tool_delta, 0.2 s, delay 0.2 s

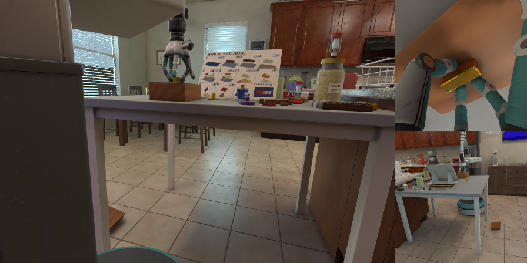R -89 -40 882, 0 100 1, -95 0 30, 30, tips 0 -23 147, 110 -36 132, 13 19 146, -14 19 147, -111 -36 130. Base. Camera 888, 1 21 98, 100 -3 0

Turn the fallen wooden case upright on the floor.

R500501487500500500502t500498500i502499498m501501500r499501500l500500499 B500500500
